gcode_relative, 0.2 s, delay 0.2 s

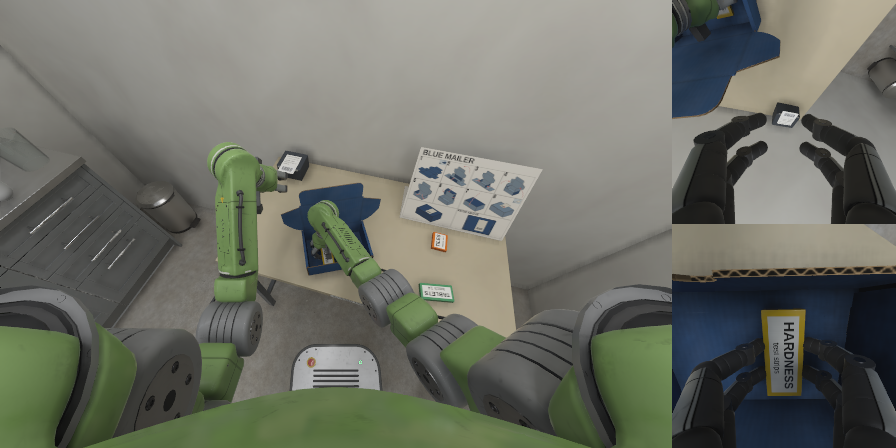R 502 36 820, 0 -1 -100, -19 98 -1, 39, tips 18 -27 147, 18 28 146, -18 27 147, -18 -28 146. L 581 197 1121, 57 0 -82, 0 100 0, 38, tips 18 27 147, 18 -28 147, -18 -27 147, -18 27 147. Base. Head 0 57. Camera 103 1 1649, 54 0 -84, 0 -100 0

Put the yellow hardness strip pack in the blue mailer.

T1 G91 G1 X0.1 Y-1.2 Z-0.5 A0.0 B0.0 C0.0 S24.8
T2 G91 G1 X0.0 Y0.0 Z0.0 A0.0 B0.0 C0.0 S38.5
